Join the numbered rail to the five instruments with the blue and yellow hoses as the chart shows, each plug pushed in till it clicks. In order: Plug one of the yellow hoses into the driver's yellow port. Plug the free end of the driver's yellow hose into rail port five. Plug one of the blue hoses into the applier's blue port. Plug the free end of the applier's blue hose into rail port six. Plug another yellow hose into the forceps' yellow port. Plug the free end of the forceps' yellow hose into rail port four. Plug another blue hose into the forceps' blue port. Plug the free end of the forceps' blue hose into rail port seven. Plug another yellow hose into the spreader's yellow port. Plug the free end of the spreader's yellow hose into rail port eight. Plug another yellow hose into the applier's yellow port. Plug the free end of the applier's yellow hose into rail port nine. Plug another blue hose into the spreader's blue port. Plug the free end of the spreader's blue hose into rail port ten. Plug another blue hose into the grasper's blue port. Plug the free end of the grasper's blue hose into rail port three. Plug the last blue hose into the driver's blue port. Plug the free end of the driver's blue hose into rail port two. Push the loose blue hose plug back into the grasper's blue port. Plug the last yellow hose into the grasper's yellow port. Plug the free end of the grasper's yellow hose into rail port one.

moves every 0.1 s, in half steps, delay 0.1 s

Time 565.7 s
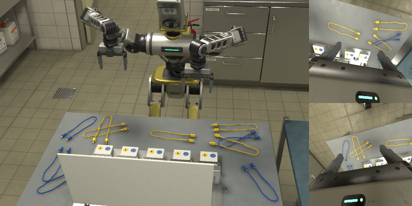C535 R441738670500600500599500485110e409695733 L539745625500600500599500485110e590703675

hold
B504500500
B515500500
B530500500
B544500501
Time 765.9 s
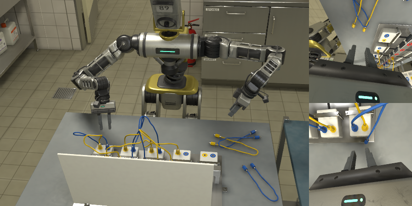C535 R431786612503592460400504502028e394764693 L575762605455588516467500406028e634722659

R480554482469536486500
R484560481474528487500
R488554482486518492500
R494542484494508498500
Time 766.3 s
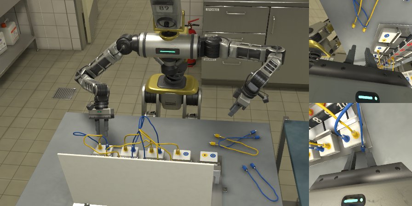C535 R427797608500581442405517525028e398770704 L575762605455588516467500406028e634722659

R498534483498502499500
R500526484
R501518488
R502512494500500500472
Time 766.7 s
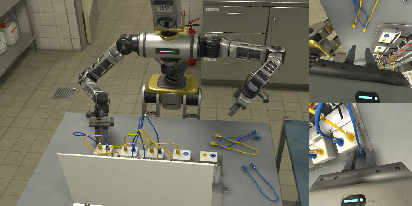C535 R426804604499580441405518527028e400773703 L575762605455588516467500406028e634722659

R499506498
hold
hold
hold
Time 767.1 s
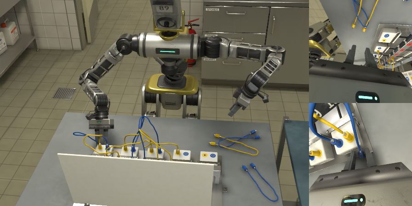C535 R426805603499580441405518527028e401773702 L575762605455588516467500406028e634722659

hold
hold
hold
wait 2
R500492500
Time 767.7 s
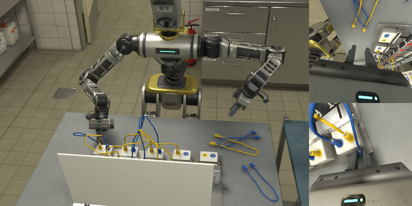C535 R426805603499580441405518527015e401773702 L575762605455588516467500406028e634722659

R500482500500498500500
R499462502498490499500
R498442501494482498500
R492424498490466497500
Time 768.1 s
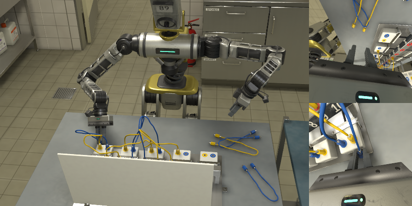C535 R426797604504579439404519519015e397769703 L575762605455588516467500406028e633722659

R484414490486452496500
R475418469480442497500
R468430448476438496500e486472476
R471446427470440494500e509506442
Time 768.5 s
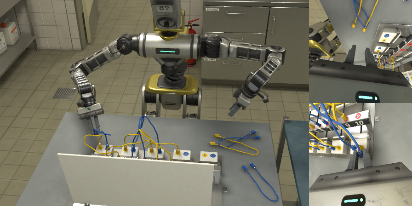C535 R421780597532570436405521476015e390758701 L575762605455588516467500406028e634722659

R484464409466442495500e529526412
R506480398462444496500e547530390
R523490396462448496500e558520379
R532502407464456497500
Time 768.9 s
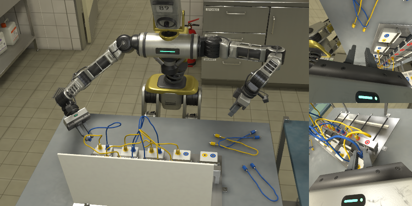C535 R420774576561551440425512434015e399763678 L575762605455588516467500406028e634722659

R532512426468464498500
R523520450478476498500
R516526471486486498500
R507526487494494500500
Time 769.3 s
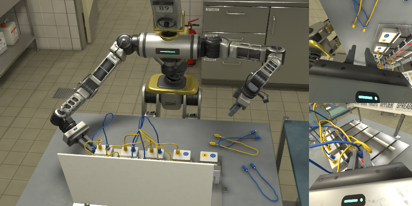C535 R426778564574538445441500420015e409761662 L575762605455588516467500406028e634722659

R501522496
R500516500
R499510502
hold
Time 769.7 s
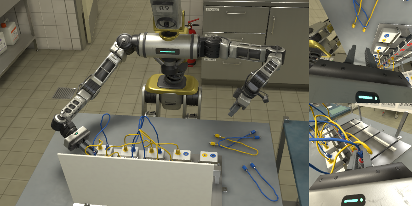C535 R426781563574538445441499419015e410762661 L575762605455588516467500406028e633722659

R500500500
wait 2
R500502500501500502500
R500506500505498505500
R500508500507498506500
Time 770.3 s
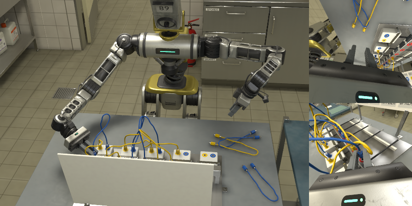C535 R426782563574540446441499419015e410761661 L575762605455588516467500406028e633722659

R500510500505500505500
R499510502
R499510502
R499514502
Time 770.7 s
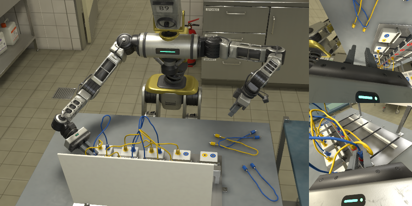C535 R426783563573543447441499419015e410761661 L575762605455588516467500406028e633722659

R499516502
R498518501
R498522501
R498524501
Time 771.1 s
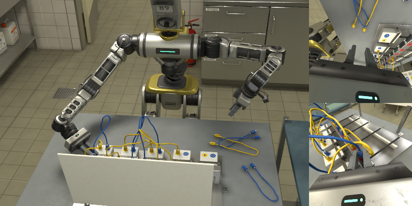C535 R426784563573542447442499419015e410761660 L575762605455588515467500406028e634722659

R498528501
R498530501
R498534501
R498538501
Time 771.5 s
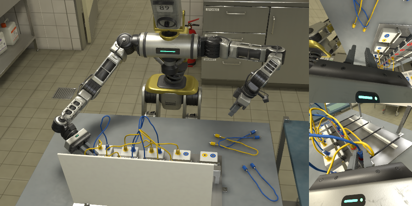C535 R426785564574541446442499419015e411761660 L576762605455588515467500406028e634722659

R497536503
R497540503
R497544503
R499504498502500501500
